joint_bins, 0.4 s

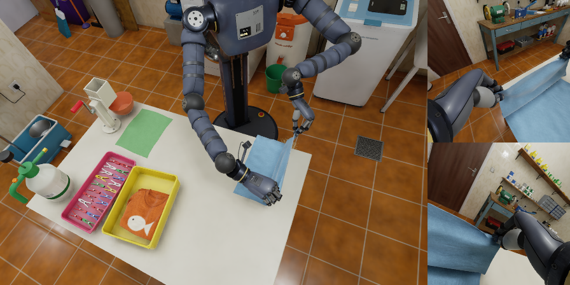R joints 52 24 -29 51 85 -43 -48, 766 -207 995, 35 35 -87, 73 48 49, 0, tips 14 45 124, 22 50 126, 5 52 126, -12 46 122, -28 49 110. L joints 65 24 -84 108 20 -85 125, 564 -2 996, 28 -42 -86, -85 -52 -2, 0, tips 15 -44 124, 22 -52 126, 3 -45 124, -13 -47 122, -28 -49 109. Torso joints 776. Base. Camera 1020 -429 1879, -53 9 -84, 36 93 -12

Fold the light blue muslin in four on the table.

139 104 138 83 142 136 86 0 128 128 128 128 128 128 128 128 128 128 128 128 128 128 128 122 139 132 113 135 156 120 0 128 128 128 128 128 128 128 128 128 128 128 128 128 128 128 128 128 128 128
